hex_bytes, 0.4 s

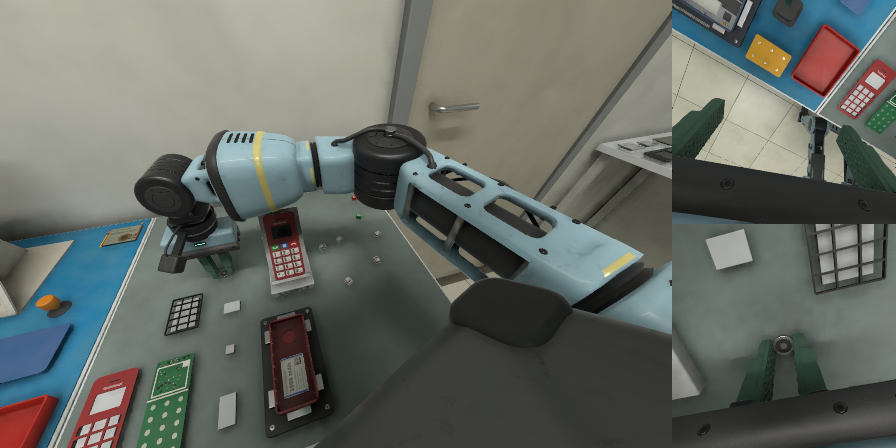R -236 390 277, 0 100 0, -96 0 -29, 19. L -454 190 -70, 0 100 0, 82 0 57, 110. Base. Head -35 43. Camera 404, 0 68 73, 100 0 0

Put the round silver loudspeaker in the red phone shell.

81880771C800800800D9B800800800800800800000800800800800800
